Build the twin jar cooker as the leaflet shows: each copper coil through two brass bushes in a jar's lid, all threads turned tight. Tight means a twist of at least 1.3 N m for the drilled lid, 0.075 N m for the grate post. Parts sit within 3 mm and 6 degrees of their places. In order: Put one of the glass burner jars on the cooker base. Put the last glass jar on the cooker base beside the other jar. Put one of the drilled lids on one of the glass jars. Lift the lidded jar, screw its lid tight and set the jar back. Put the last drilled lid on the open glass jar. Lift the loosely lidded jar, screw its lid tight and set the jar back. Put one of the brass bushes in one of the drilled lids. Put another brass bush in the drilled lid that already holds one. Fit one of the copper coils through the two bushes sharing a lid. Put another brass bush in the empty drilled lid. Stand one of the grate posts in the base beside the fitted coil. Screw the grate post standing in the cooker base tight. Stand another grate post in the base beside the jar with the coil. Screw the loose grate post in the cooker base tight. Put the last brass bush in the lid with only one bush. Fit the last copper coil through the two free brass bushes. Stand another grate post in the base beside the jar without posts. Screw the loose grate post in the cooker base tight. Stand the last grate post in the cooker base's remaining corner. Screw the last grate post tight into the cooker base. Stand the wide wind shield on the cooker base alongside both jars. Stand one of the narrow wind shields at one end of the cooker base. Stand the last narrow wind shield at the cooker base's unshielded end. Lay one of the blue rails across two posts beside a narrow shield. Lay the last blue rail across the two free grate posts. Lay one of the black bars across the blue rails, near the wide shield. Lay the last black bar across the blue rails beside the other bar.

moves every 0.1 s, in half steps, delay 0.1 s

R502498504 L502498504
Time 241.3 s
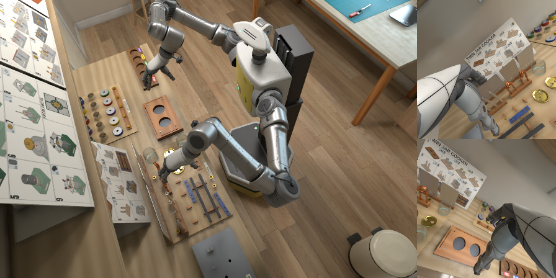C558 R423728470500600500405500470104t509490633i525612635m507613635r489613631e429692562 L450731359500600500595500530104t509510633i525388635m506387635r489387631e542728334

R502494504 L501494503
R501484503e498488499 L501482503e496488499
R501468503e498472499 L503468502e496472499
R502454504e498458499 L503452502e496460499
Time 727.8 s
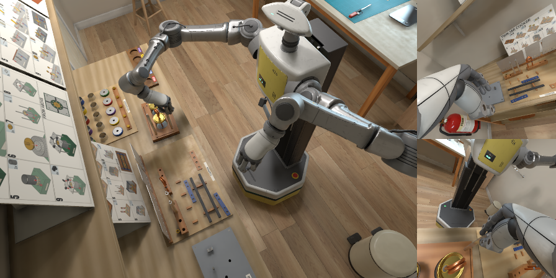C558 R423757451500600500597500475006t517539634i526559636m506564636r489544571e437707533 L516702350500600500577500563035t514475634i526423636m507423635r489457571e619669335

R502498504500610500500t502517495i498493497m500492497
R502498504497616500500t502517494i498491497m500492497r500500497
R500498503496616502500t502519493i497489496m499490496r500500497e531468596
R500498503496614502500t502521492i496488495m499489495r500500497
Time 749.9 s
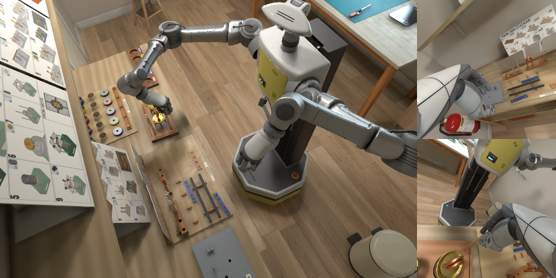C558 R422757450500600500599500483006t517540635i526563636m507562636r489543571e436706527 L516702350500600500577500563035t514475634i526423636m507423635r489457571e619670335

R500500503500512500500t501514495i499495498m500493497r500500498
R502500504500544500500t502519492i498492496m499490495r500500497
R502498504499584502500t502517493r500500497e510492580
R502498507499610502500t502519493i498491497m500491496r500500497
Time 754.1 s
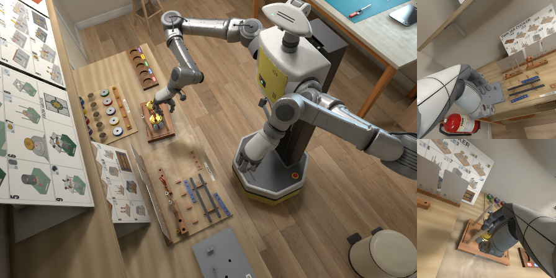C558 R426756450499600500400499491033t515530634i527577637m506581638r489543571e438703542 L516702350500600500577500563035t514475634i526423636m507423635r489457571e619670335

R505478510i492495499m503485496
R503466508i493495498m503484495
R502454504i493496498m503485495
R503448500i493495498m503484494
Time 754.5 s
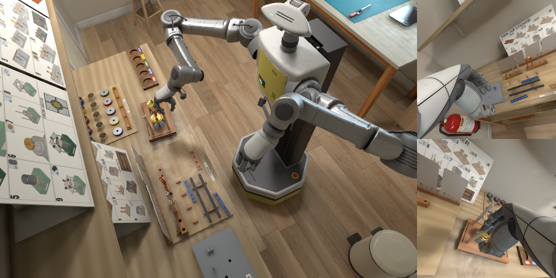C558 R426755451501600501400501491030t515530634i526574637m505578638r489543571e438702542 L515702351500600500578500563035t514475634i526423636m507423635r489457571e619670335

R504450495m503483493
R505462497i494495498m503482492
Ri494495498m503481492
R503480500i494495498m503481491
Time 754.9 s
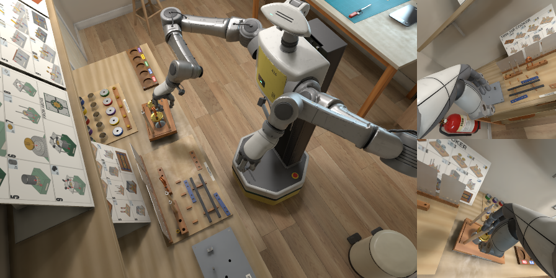C558 R426749451502600500400502492028t515530634i526572636m505576637r489543571e439699543 L515702351500600500577500563035t514475634i526423636m507423635r489457571e619669336

Rm503481491
Rm503481490
Rm502480490
R504482498i493496499
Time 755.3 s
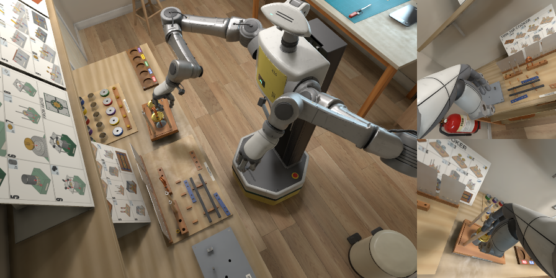C558 R426749451502600500400502492026t515530634i526571635m505574637r489543571e439699543 L515702351500600500577500563035t514475634i526423636m507423635r489457571e619669336

R504486498m502480489
R504494498m502480489e498494496
R504500498m502480489
R503504500m503480489
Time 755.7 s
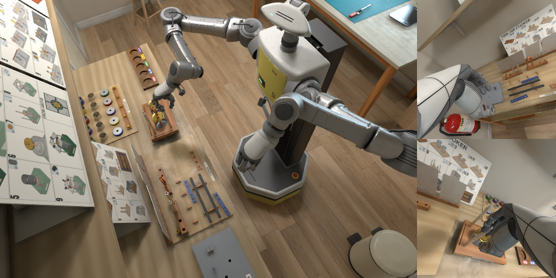C558 R426751451501600500400501491024t515530634i526568635m505572636r489543571e439699542 L516702351500600500577500563035t514475634i526423636m507423635r489457571e619669336

R502506501i493499499
R499504504i493500499m502481488
R499504507
R498504509i493503500
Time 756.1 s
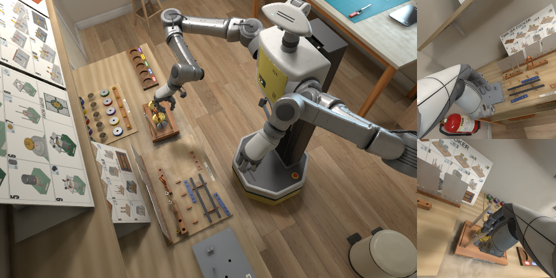C558 R427753450501600499400501491022t515530634i526566634m505570635r489543571e438701542 L516702350500600500577500563035t514475634i526423636m507423635r489457571e619669336

R498506509
R496506510i492505501m503483490
R496508510i492507501m503484490
R495506509m503484490
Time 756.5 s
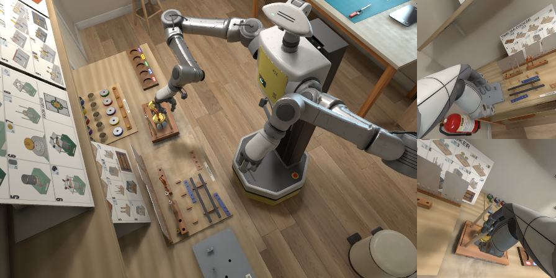C558 R427755450500600500400500490022t515530634i526566634m505570635r489543571e438703542 L516702350500600500577500563035t514475634i526423636m507423635r489457571e619670335

R498502506i491507501
R499498507i491507501m503483490
Ri491508501
Ri491508501
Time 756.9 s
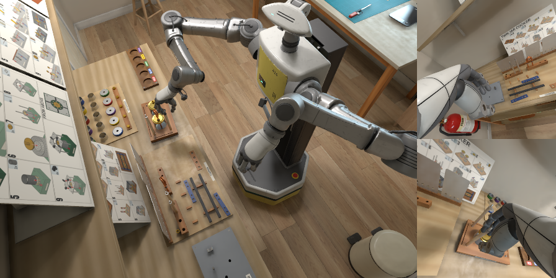C558 R427756450500600500400500490023t515530634i526568635m505571635r489543571e438703542 L516702350500600500577500563035t514475634i526423636m507423635r489457571e619669335

Ri491509501m503482491
hold
R498498509i491510501
R498500509
Ri490511502
Ri490512502
hold
Ri490513501
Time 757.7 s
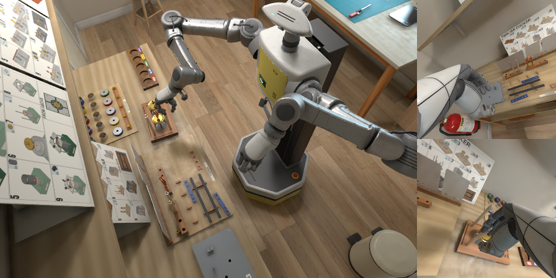C558 R427757450500600500400500490023t515530634i526568635m505571635r489543571e438704542 L516702350500600500577500563035t514475634i526423636m507423635r489457571e619670335

Ri499505499m501498499
Ri498505499m501499500
hold
Ri498507500
Ri498508501
Ri498510502m501499500
Ri498511502
Ri498511502
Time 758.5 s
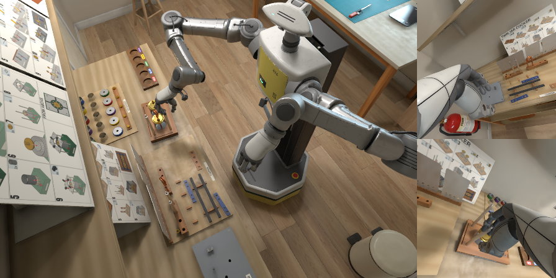C558 R427757450500600500400500490025t515530634i527570634m505573636r489543571e438704542 L516702350500600500577500563035t514475634i526423636m507423635r489457571e619670335

Ri498511502
hold
Ri498511502
hold
Rm501498499
Ri498511501
Rt499492502i499518503m501492494
Rt496478502i497528503m501481479
Rt495470501i493536501m502473457
Rt495470497i490524496m501484456
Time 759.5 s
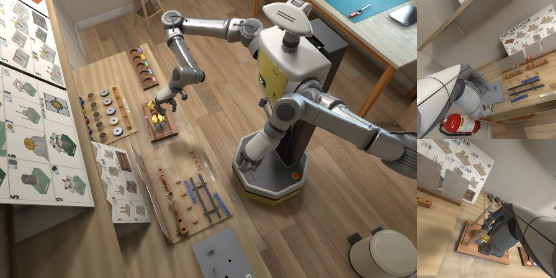C558 R426756451500600500400500491044t513515636i525594638m506557620r489543571e438703542 L516702350500600500577500563035t514475634i526423636m507423635r489457571e618670335

Rt497481496i493513496m501496471
Rm501500488
Rm500500496
Rm500500498
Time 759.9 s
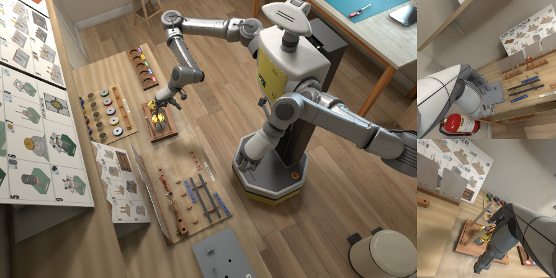C558 R426757451500600500400500491071t509491633i517608636m507547582r489543571e438703542 L516702350500600500577500563035t514475634i526423636m507423635r489457571e619669335

R500494503t501505501i500499500
R500480503t502509501i500496500
R500464503t502511501i500494500
R503454503t502511500i500496498
